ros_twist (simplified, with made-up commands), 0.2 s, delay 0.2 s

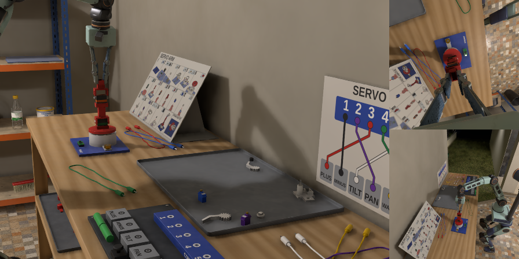R 509 270 261, 0 15 -99, -100 4 1, 18. Base. Camera 91 -1502 540, 39 88 -25, 91 -40 1

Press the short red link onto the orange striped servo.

twist: {linear: {x: -0.001, y: -0.001, z: -0.024}, angular: {x: 0.00, y: 0.00, z: 0.00}}
gripper: {position: 0.000}
cmd_vel: {linear: {x: 0.000, y: 0.000}, angular: {z: 0.00}}
